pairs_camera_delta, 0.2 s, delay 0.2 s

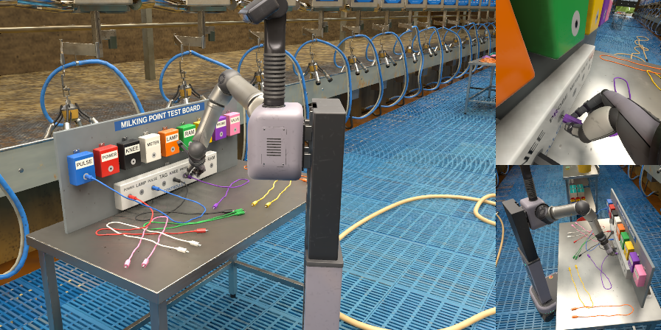R -247 46 2066, -58 67 46, 59 -3 80, 3, tips 13 27 104, 13 48 106, 5 38 53, -8 37 47. Base. Camera 1530, 0 -95 -30

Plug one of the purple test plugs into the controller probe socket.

position x=-9 y=-3 z=+2 rotation rx=+0.0 ry=-0.2 rz=+0.1 grip=-3 thumb thumb_x=+5 thumb_y=+28 thumb_z=-13 index index_x=+6 index_y=-31 index_z=-17 middle middle_x=+0 middle_y=+0 middle_z=+0 ring ring_x=+0 ring_y=+0 ring_z=+0 | base forward=+0 left=+0 turn_left=+0.0
